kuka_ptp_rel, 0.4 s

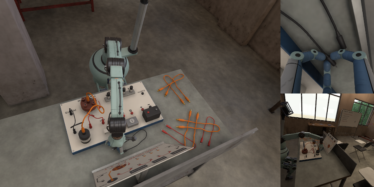R joints 19 53 38 4 77 37, 630 -223 -1, 1 -1 -100, 55 -84 1, 13, tips 0 -13 132, 14 8 132, -12 7 132. Torso joints 128. Base. Camera 1020 -379 1047, -52 33 -79, 43 90 10

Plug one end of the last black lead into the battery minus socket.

GRIP(0.0)
SET_thumb({thumb_x 0.0, thumb_y 1.2, thumb_z -0.7})
SET_index({index_x -2.1, index_y -1.2, index_z -1.1})
SET_middle({middle_x 1.5, middle_y -1.0, middle_z -1.0})
